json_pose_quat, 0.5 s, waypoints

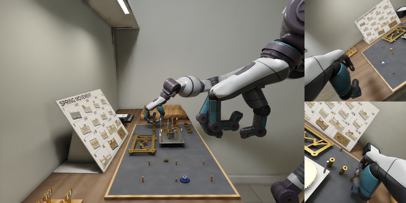R 818 -248 39, 0 -1 -100, 100 2 0, 1, tips 24 40 133, 27 71 136, 9 54 87. L 638 473 210, -1 0 -100, -100 8 1, 19, tips 24 -31 133, 25 -85 135, 9 -55 93. Base. Camera 794 851 357, 3 -99 -16, -100 -2 -3
{"right": {"position": [0.818, -0.248, 0.039], "rotation": [0.001, 0.701, 0.713, -0.003], "gripper": 0.001, "thumb": [0.024, 0.040, 0.133], "index": [0.027, 0.071, 0.136], "middle": [0.009, 0.054, 0.087]}, "left": {"position": [0.638, 0.473, 0.210], "rotation": [0.001, 0.677, -0.736, -0.003], "gripper": 0.019, "thumb": [0.024, -0.031, 0.133], "index": [0.025, -0.085, 0.135], "middle": [0.009, -0.055, 0.093]}, "base": [0.000, 0.000, 0.000]}

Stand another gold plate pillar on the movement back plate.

{"right": {"position": [0.805, -0.215, 0.101], "rotation": [0.002, 0.681, 0.733, -0.002], "gripper": 0.000, "thumb": [0.024, 0.044, 0.132], "index": [0.028, 0.064, 0.132], "middle": [0.009, 0.055, 0.080]}, "left": {"position": [0.638, 0.473, 0.211], "thumb": [0.024, -0.030, 0.133], "index": [0.026, -0.085, 0.135], "middle": [0.009, -0.054, 0.092]}}
